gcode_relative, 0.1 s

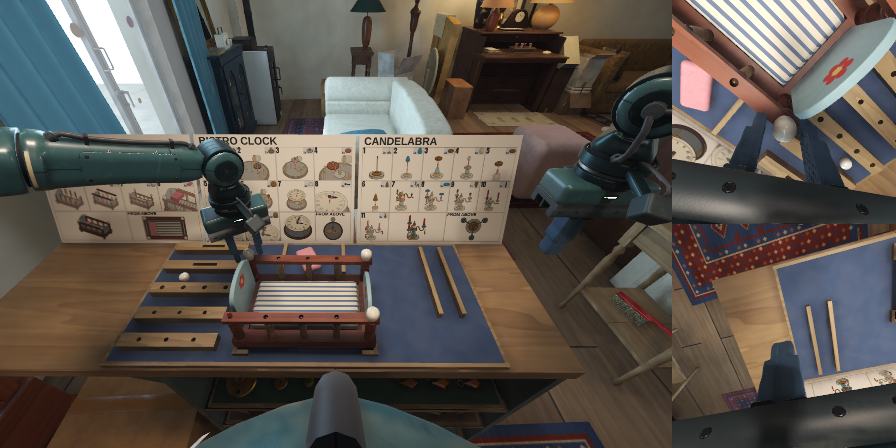R 400 -332 265, 0 0 -100, 2 100 0, 0. L 496 185 145, 0 0 -100, -48 88 0, 35. Base. Head 0 41. Camera 114 0 560, 75 0 -66, 0 -100 0

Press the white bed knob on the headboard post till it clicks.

G4 P0
